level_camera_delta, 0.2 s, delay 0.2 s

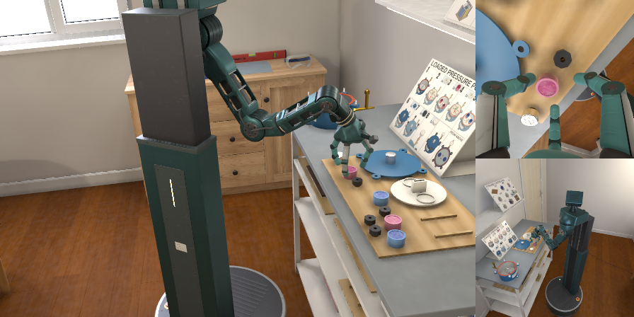R 299 725 1352, 0 100 0, -99 0 -12, 71, tips 0 -44 152, 38 22 152, -38 22 153. Base. Camera 782, -3 45 89, 100 8 0

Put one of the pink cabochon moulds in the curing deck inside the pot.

R500521500500500500501i500500500m500500500 B500500500
